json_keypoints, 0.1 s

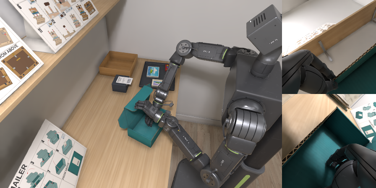R 450 -31 815, 2 0 -100, 23 97 1, 50, tips 12 9 104, 17 71 105, 3 72 105, -10 71 102, -23 73 92. L 520 54 1032, 92 -13 -38, -38 5 -93, 0, tips 13 -32 104, 18 -42 106, 4 -43 104, -10 -42 101, -22 -48 91. Base. Camera 252 688 1763, 27 -68 -69, -93 -38 1
{"right": {"points": [447.2, -31.3, 934.7, 441.9, -65.1, 814.5, 457.8, 2.6, 814.9], "thumb": [11.8, 9.1, 104.3], "index": [17.3, 70.8, 105.3], "middle": [3.3, 71.8, 105.1], "ring": [-10.3, 70.8, 102.2], "little": [-23.2, 72.9, 91.6]}, "left": {"points": [409.9, 70.3, 1077.3, 516.0, 54.8, 1022.6, 523.5, 53.8, 1041.1], "thumb": [13.4, -31.6, 104.4], "index": [17.8, -42.2, 105.5], "middle": [4.0, -43.3, 103.8], "ring": [-9.7, -41.9, 101.4], "little": [-22.5, -48.5, 91.2]}, "base": [0.0, 0.0, 0.000]}

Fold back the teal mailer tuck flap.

{"right": {"points": [447.4, -33.6, 922.5, 441.8, -67.2, 802.3, 457.7, 0.6, 802.7], "thumb": [14.1, 8.9, 105.1], "index": [17.2, 71.1, 105.5], "middle": [3.3, 69.9, 106.1], "ring": [-10.2, 70.8, 102.2], "little": [-23.2, 72.7, 91.1]}, "left": {"points": [412.0, 71.3, 1078.9, 514.7, 56.0, 1017.9, 523.3, 54.9, 1036.0], "thumb": [16.4, -58.9, 90.3], "index": [15.7, -24.7, 96.9], "middle": [4.1, -37.4, 101.0], "ring": [-9.7, -39.1, 99.4], "little": [-22.4, -48.0, 91.3]}, "base": [0.0, -0.1, 0.000]}
